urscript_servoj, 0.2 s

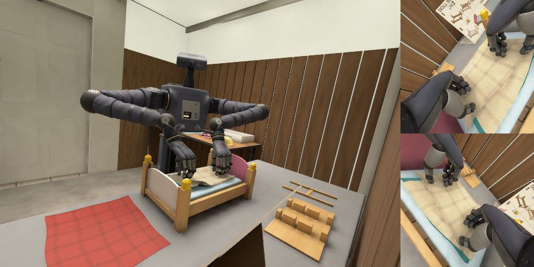R joints 73 65 -88 122 56 -51 35, 484 -204 105, 0 -1 -100, 86 51 -1, 28, tips 15 26 125, 21 68 125, 4 68 126, -13 69 121, -28 71 109. L joints 91 16 -107 110 46 -72 93, 485 -41 105, 0 0 -100, -97 24 0, 28, tips 15 -25 125, 21 -68 126, 4 -69 125, -12 -69 122, -28 -71 109. Torso joints 670. Base. Camera 1087 -548 390, -83 54 -16, 53 84 13
servoj([1.2740, 1.1376, -1.5293, 2.1281, 0.9834, -0.8951, 0.6146]) # right
rq_move(182) # right
set_thumb([0.015, 0.026, 0.125]) # right
set_index([0.021, 0.068, 0.125]) # right
set_middle([0.004, 0.068, 0.126]) # right
set_ring([-0.013, 0.069, 0.121]) # right
set_little([-0.028, 0.071, 0.109]) # right
servoj([1.5817, 0.2769, -1.8672, 1.9184, 0.8059, -1.2496, 1.6169]) # left
rq_move(180) # left
set_thumb([0.015, -0.025, 0.125]) # left
set_index([0.021, -0.068, 0.126]) # left
set_middle([0.004, -0.069, 0.125]) # left
set_ring([-0.012, -0.069, 0.122]) # left
set_little([-0.028, -0.071, 0.109]) # left
set_torso([0.670])
set_base([0.000, 0.000, 0.0000])

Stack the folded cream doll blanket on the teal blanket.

servoj([1.2737, 1.1392, -1.5294, 2.1270, 0.9841, -0.8931, 0.6126]) # right
rq_move(181) # right
set_thumb([0.015, 0.025, 0.125]) # right
set_little([-0.028, 0.070, 0.109]) # right
servoj([1.5808, 0.2743, -1.8664, 1.9194, 0.8055, -1.2551, 1.6228]) # left
set_thumb([0.014, -0.025, 0.125]) # left
set_index([0.021, -0.069, 0.126]) # left
set_ring([-0.013, -0.069, 0.122]) # left
set_base([0.000, 0.000, -0.0001])
